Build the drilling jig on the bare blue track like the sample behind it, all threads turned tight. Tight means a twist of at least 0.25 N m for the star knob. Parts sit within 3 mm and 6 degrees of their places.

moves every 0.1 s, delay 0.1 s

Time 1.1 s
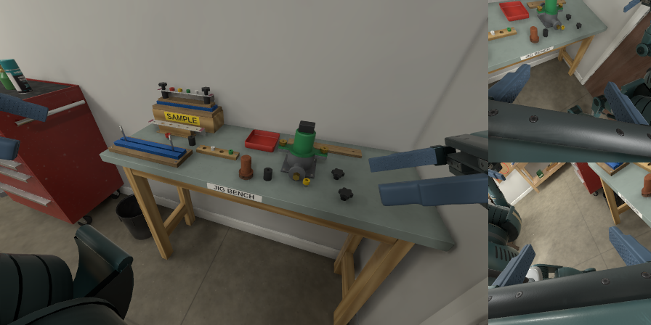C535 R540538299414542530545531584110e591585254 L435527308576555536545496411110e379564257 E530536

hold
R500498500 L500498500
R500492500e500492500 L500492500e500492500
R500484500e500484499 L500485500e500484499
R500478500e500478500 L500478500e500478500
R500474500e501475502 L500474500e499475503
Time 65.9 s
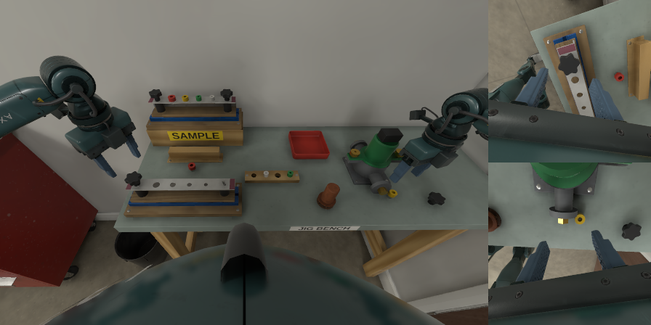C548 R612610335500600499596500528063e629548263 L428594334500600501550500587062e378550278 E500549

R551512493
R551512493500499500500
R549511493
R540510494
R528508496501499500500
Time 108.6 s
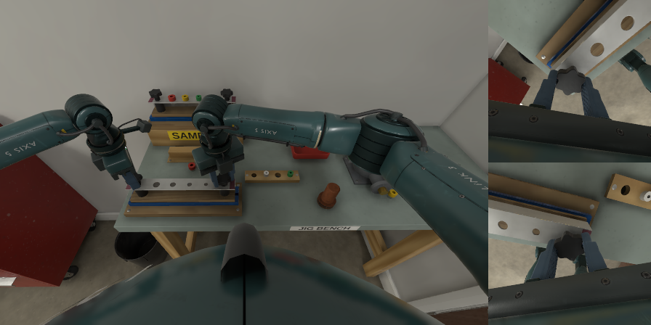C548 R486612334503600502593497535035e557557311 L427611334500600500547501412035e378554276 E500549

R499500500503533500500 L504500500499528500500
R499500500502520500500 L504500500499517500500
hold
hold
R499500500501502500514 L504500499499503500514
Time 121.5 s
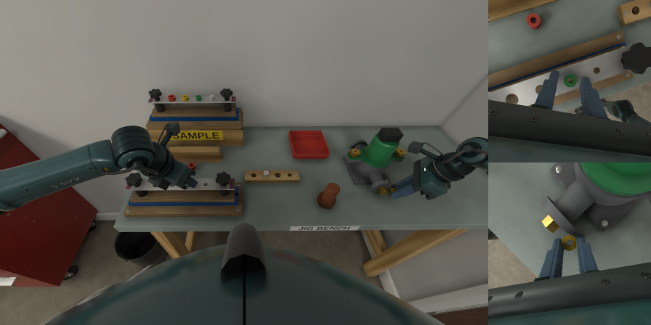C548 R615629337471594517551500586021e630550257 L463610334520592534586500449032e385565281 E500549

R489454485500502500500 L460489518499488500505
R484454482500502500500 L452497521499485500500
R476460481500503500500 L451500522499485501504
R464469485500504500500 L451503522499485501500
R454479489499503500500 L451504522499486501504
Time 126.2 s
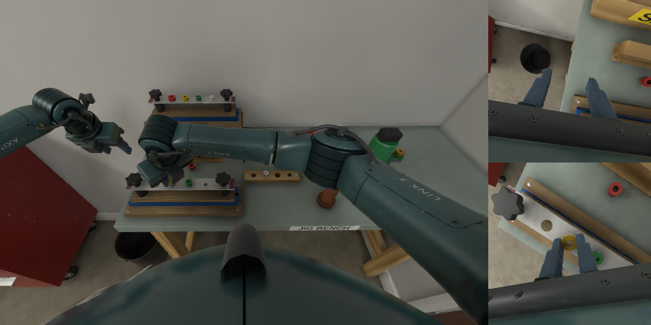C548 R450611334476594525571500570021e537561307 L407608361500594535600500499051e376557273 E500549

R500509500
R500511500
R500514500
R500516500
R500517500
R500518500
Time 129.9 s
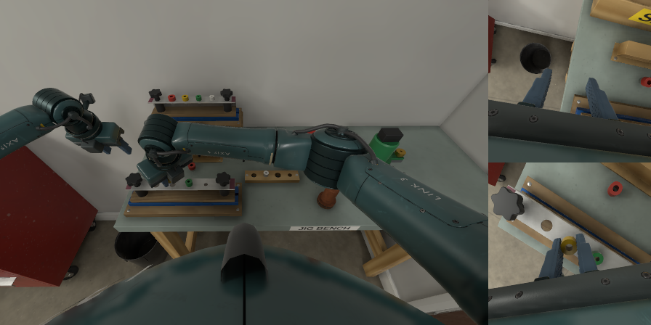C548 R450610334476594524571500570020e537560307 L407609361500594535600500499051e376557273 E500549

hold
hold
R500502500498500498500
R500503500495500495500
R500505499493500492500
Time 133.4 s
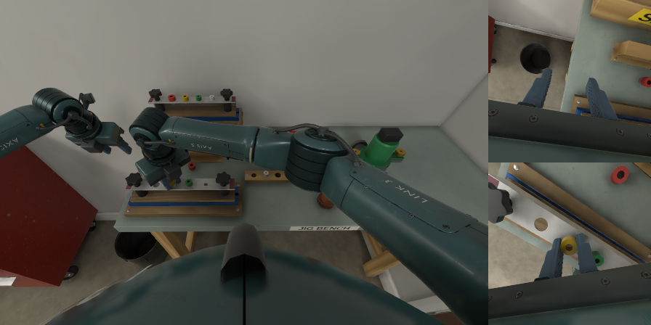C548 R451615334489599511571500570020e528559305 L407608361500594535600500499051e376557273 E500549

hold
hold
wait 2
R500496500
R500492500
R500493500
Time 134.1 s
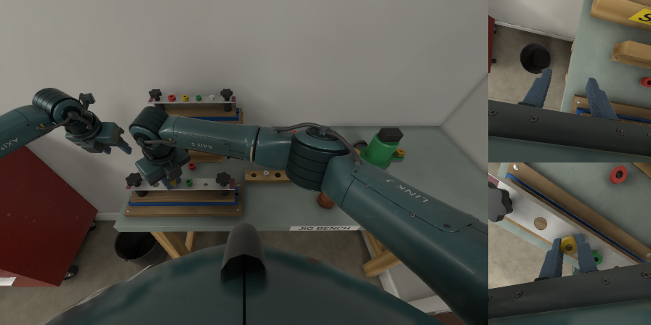C548 R451614334489599511571500570020e529558305 L407609361500594535600500499051e376557273 E500549

hold
hold
hold
R499501499
R499503499500500499500
R499505499
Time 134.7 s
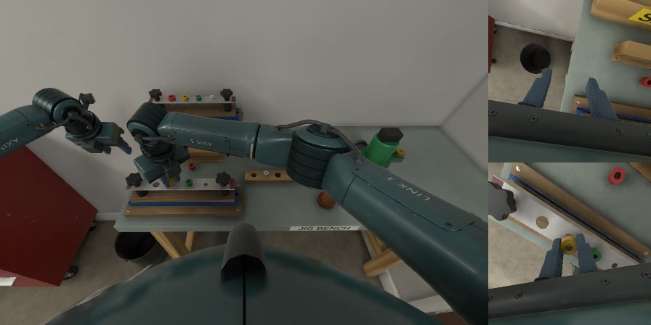C548 R451612334489599511571500570020e529557305 L407609361500594535600500499051e376557273 E500549

R499506500
R500506500
R500506500
hold
R500500500
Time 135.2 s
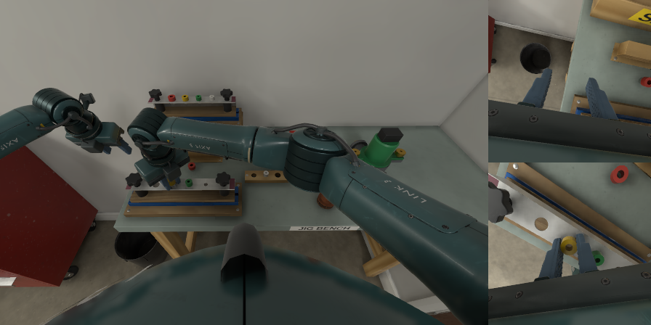C548 R450615334490599512571499570020e528558305 L407609361500594535600500499051e376557273 E500549

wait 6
R500501500
R500502500
R500504500
hold
hold
hold
hold
hold
R501503499
R500503499
R499504500
hold
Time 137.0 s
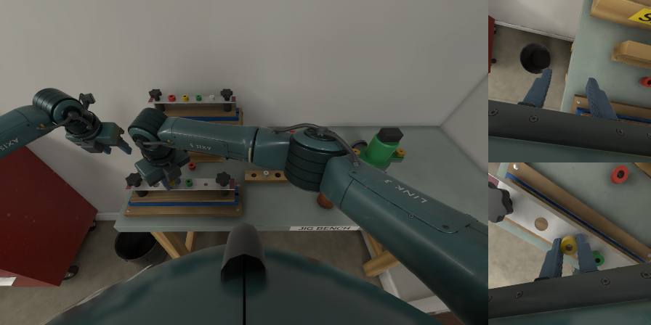C548 R450615334490599512571499570020e528558305 L407609361500594535600500499051e376557273 E500549

hold
R500503501
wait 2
R501503502
R502504501
R502504500
hold
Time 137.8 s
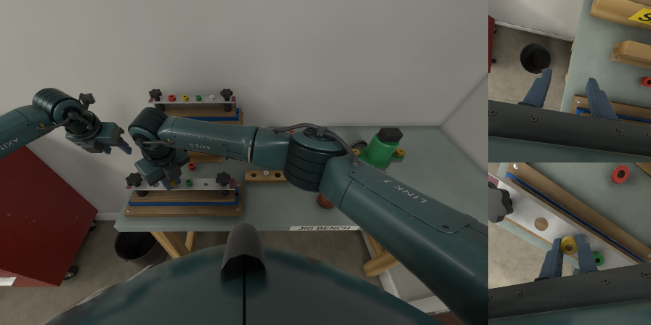C548 R450615334490599511571499571020e528558305 L407609361500594535600500499051e376557273 E500549

hold
R502504499
R502504498
R501504498
R500504498
hold
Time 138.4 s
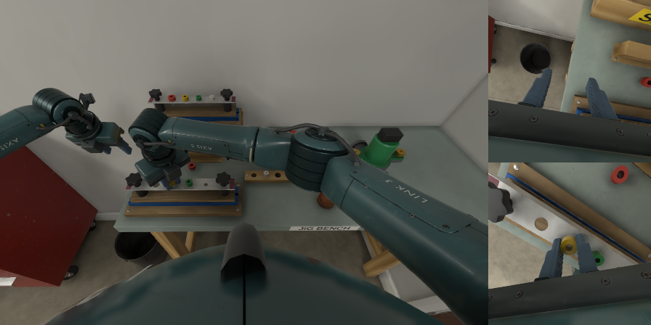C548 R450615334489599512571499570020e528559305 L407609361500594535600500499051e376557273 E500549

R499504497
R498504498
hold
R497503499
hold
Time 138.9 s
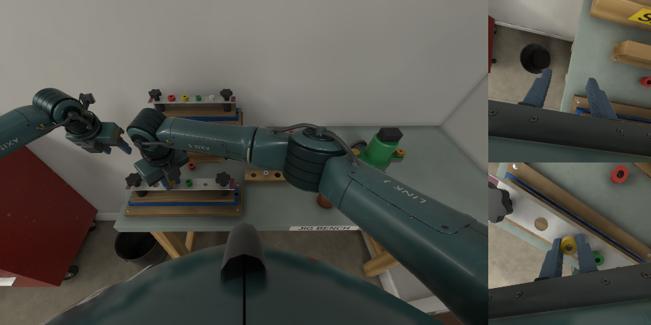C548 R450615334490599512571499570020e527558305 L407608361500594535600500499051e376557273 E500549

R497503500
R497504501
R497503502
R498503502
R499503503
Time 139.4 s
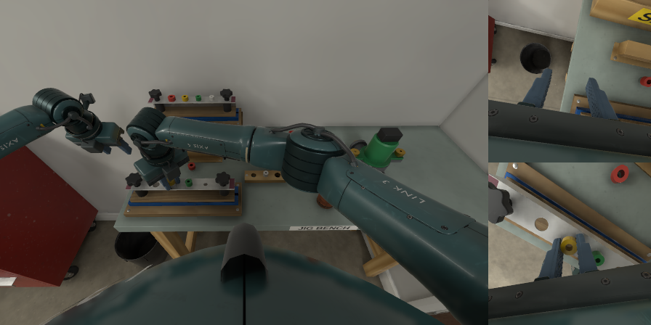C548 R450615334491599511571499570020e526558304 L407608361500594535600500499051e376557273 E500549

hold
R500503504
R501503503
R502504502
R503504502
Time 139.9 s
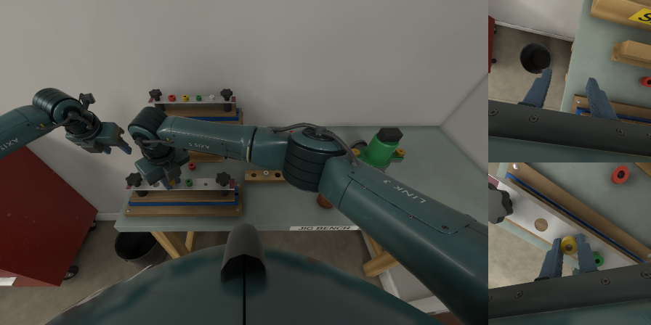C548 R450615334490599511571500571020e527558305 L407608361500594535600500499051e376557273 E500549

R504504502
R505504501
R505504500
R505504499
R505504498
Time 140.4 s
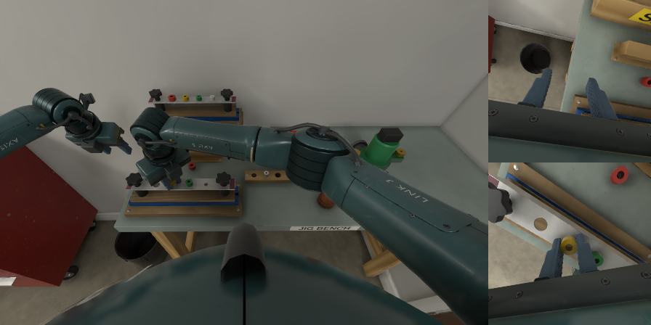C548 R451615334489599512571500571020e529559305 L407609361500594535600500499051e376557273 E500549

R505505497
R504505497
R503505498
R501505499
R500504500
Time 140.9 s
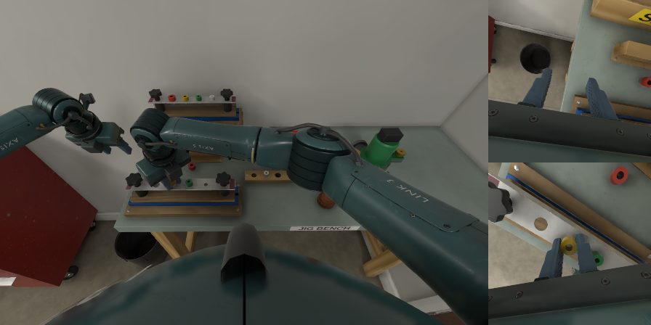C548 R451615334488599512571500571020e529559305 L407609361500594535600500499051e376557273 E500549

R499504501500499499500
R499504501500499499500
R499504502
hold
hold
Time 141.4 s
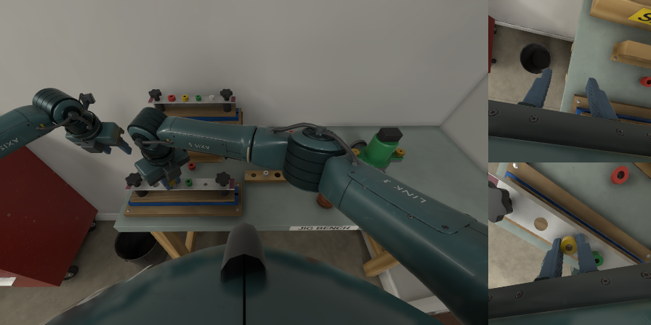C548 R450615334490599511570499571020e527558305 L407608361500594535600500499051e376557273 E500549

R499503501
hold
R498504500
R497504500
R497503500
R496503499
R495504499500499501500
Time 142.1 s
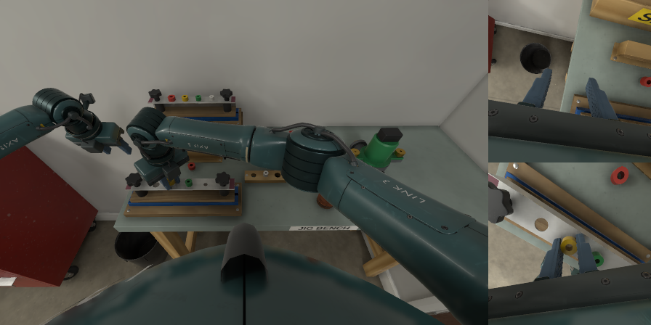C548 R450615334491599511570498571020e526558304 L407608361500594535600500499051e376557273 E500549

R494503500
R493503500
R492503500
R495503499500500501500
R497503498500500501500
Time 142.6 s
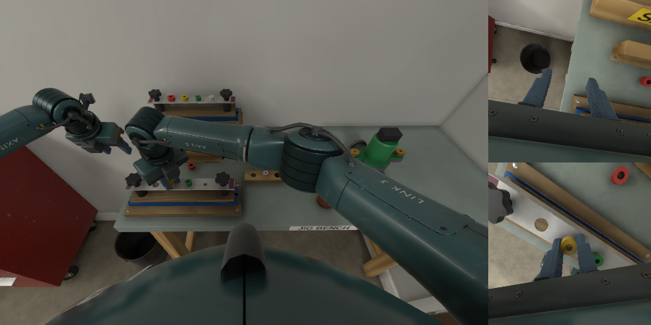C548 R450615334492599511570498572020e525558304 L407608361500594535600501499051e376557273 E500549

R499502498
R501501498500499500500
R502499498
R502500499500500500500
R501502499
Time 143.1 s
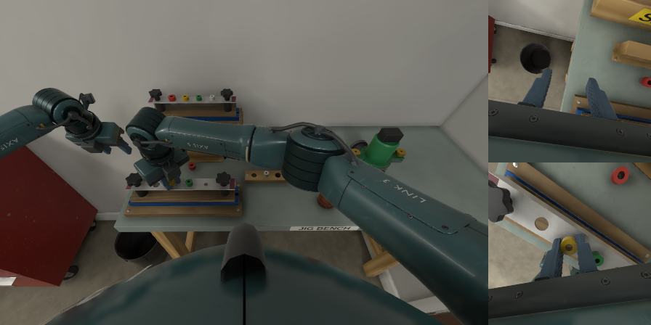C548 R451615334492599511569498572020e527558304 L407609361500594535600500499051e376557273 E500549

R502504500
R502505500
hold
R501505500
R503504504
R504504506500501499500
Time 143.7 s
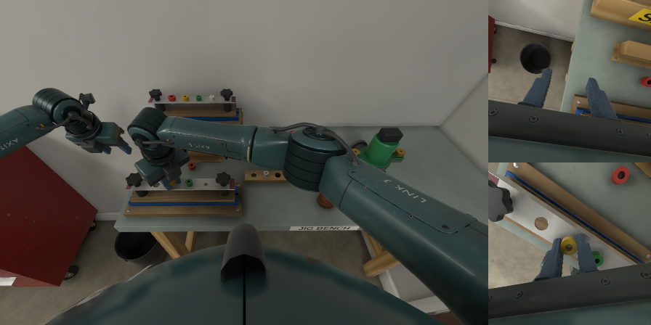C548 R450615334491599511570499572020e527558305 L407609361500594535600500499051e376557273 E500549

R505504506
R506504505
R507504506
R508504507
R509504507
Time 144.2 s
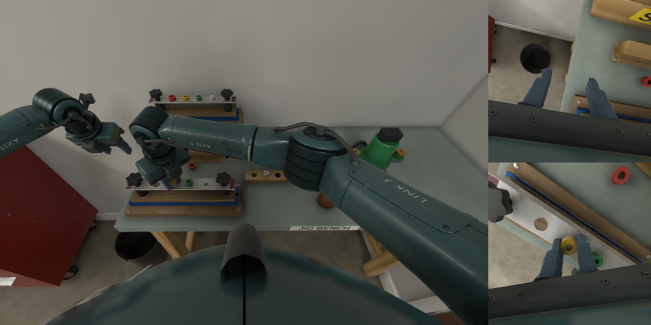C548 R451615334490599510570500572020e528558305 L407609361500594535600500499051e377557273 E500549

R508505506
R506505504500501499500
R504506503
R503505502499501499500
R501504502500500499500
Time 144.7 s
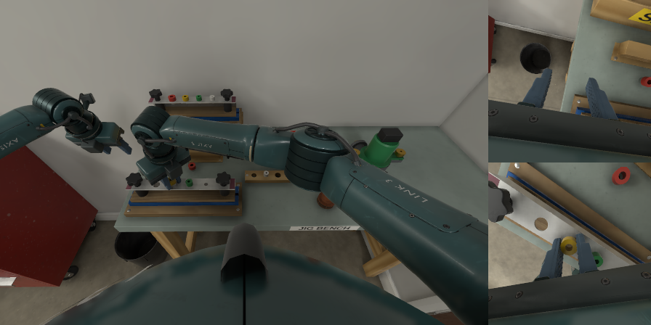C548 R450615334489599510569501572020e528558305 L407609361500594535600500499051e376557273 E500549

R500502501
R500502501500499500500
R499503500
hold
hold
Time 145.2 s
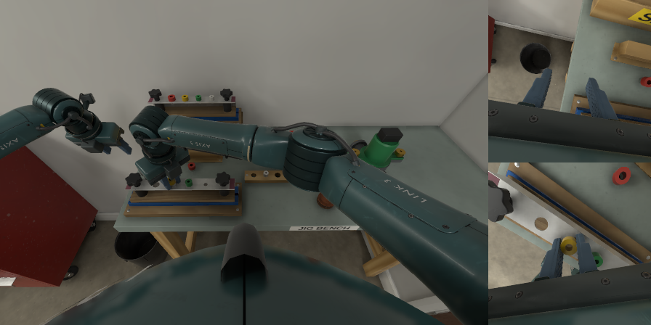C548 R450615334490599510569500573020e527558305 L407608361500594535600500499051e376557273 E500549

R500504500
R500504499
R501503498
hold
R501504498
R502504497
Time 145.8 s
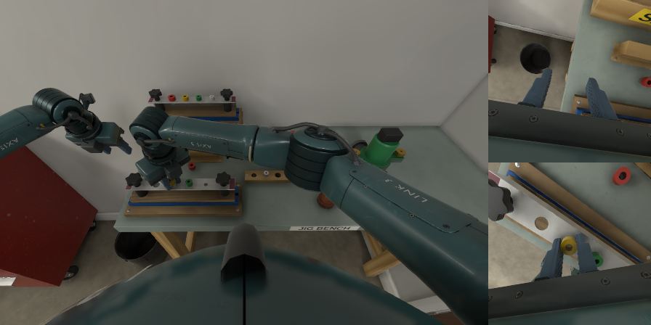C548 R450615334489599510569500573020e528558305 L407609361500594535600500499051e376557273 E500549

R502504496
R503504495
R503504494
R502504494
hold
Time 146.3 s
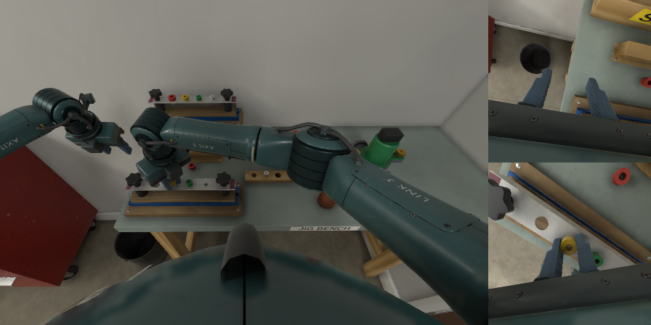C548 R451615333488599511569500572020e529558305 L407609361500594535600500499051e377557272 E500549

R500504496
R499504498
R498504499
R498504501
hold
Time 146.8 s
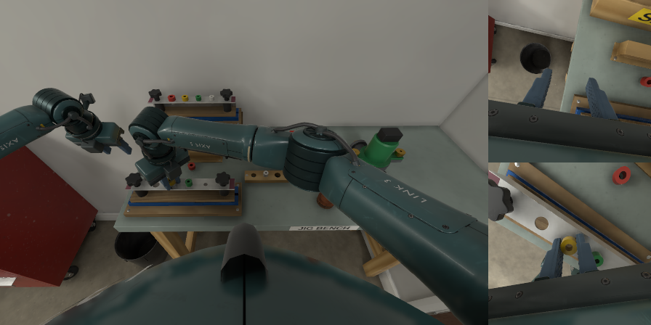C548 R450615334490599510569500572020e527558305 L407608361500594535600500499051e376557273 E500549

R498504502
R499503502
R500503501
hold
R499504500
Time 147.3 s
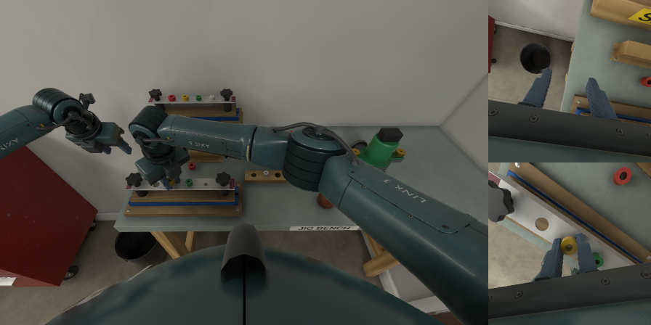C548 R450615334490599509569500573020e527558305 L407609361500594535600500499051e376557273 E500549

R498504499
hold
R498503499
R496503498
R495503497
hold
R493503496
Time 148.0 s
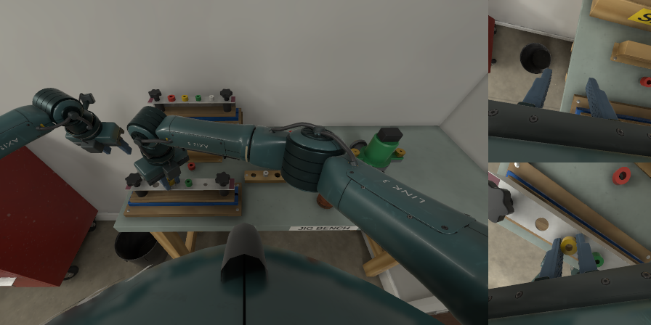C548 R450615334490599510569500572020e526558304 L407608361500594535600500499051e376557273 E500549

R492503496
R490503496
R491503496
R493503496
R496503497
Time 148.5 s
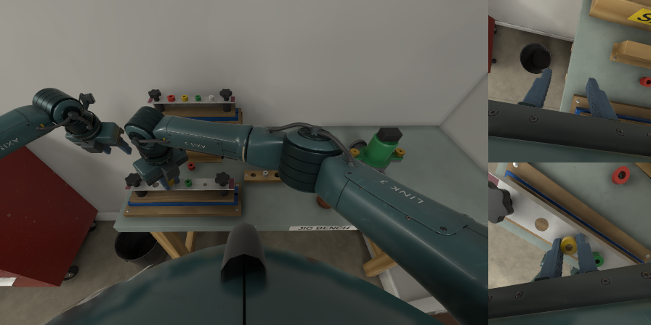C548 R449615334492599510569499572020e525557304 L407608361500594535600501499051e376557273 E500549

R498502497499500502500
R500503498
R501503498500501501500
R502503499
R502503499499501500500
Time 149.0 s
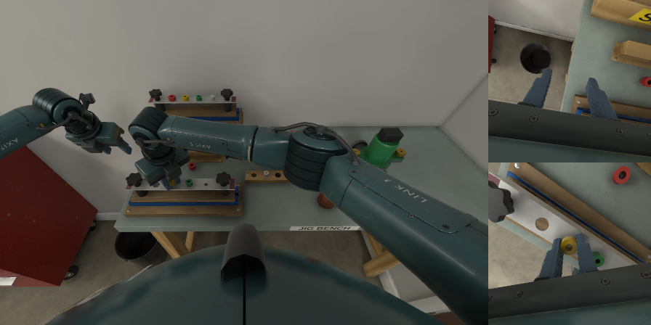C548 R450615334489599511570500571020e528558305 L407609361500594535600500499051e376557273 E500549

R502504500
hold
R501504500
R501504501
R500504501
hold
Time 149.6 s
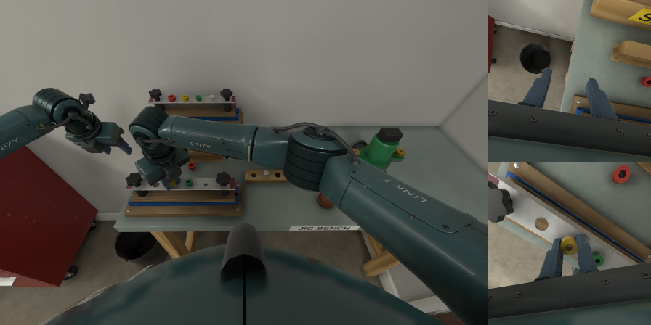C548 R450615334489599510570500571020e528558305 L407609361500594535600500499051e376557273 E500549

R499504502
R499504503
R498504504
R498504505
R498503505
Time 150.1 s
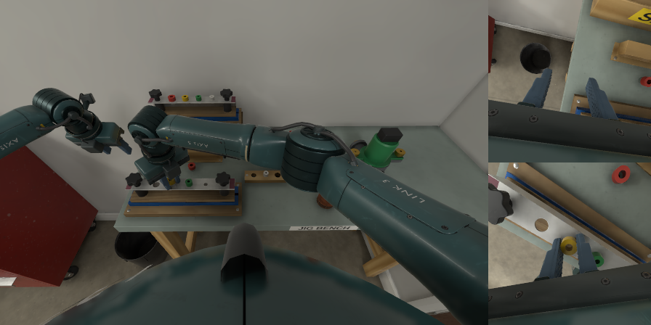C548 R450615334490599509570500571020e526558305 L407608361500594535600500499051e376557273 E500549

R498503506
hold
R499504505
R500503503
R501503502
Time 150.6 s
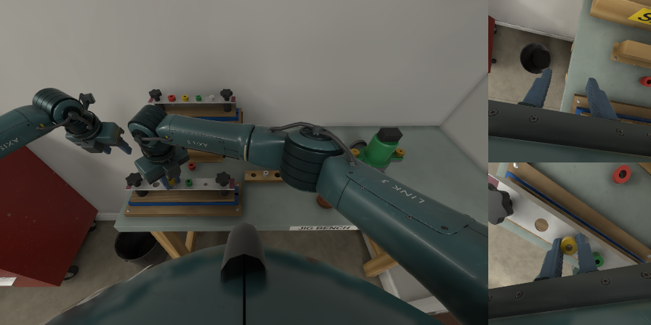C548 R450615334490599509570501571020e526558305 L407608361500594535600500499051e376557273 E500549

R502504500
hold
R502504499
hold
hold
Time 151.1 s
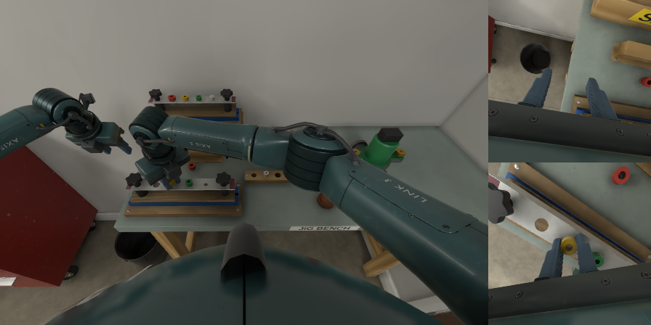C548 R450615334489599510570500571020e528558305 L407609361500594535600500499051e376557273 E500549

R501504499
R501504500
R502504501
R502504502
hold
R503504503500500500500
R504504504
R505504505
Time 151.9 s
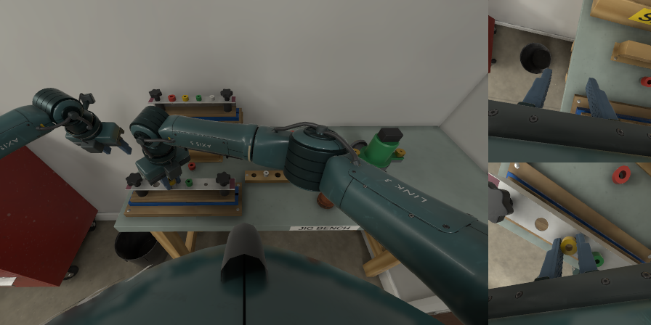C548 R450615334489599510570501571020e528558305 L407609361500594535600500499051e376557273 E500549

R505504505500500499500
R506504506
R508505506
R509505507
hold
